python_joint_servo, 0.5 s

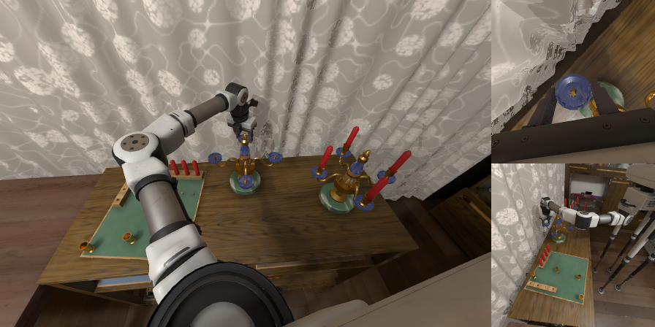R joints -24 96 92 79 86 76 -10, 847 -202 947, 14 -17 -98, -72 -70 1, 54. Torso joints 654. Base. Camera 246 -23 1446, 66 -20 -73, -29 -96 0
arm.servo_j([-0.414, 1.667, 1.608, 1.386, 1.492, 1.335, -0.175])
arm.gripper.move(0.054)
torso.move(0.654)
base.move(0.000, 0.000, 0.000)

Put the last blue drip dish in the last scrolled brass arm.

arm.servo_j([-0.416, 1.666, 1.609, 1.390, 1.494, 1.332, -0.178])
arm.gripper.move(0.071)
